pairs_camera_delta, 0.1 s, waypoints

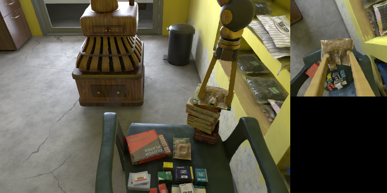R 275 -2 824, 1 76 65, 95 19 -25, 78. Camera 1167, -1 -76 -64

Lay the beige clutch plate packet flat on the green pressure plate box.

position x=+0 y=-6 z=-5 rotation rx=-0.1 ry=-0.2 rz=-0.2 grip=+1
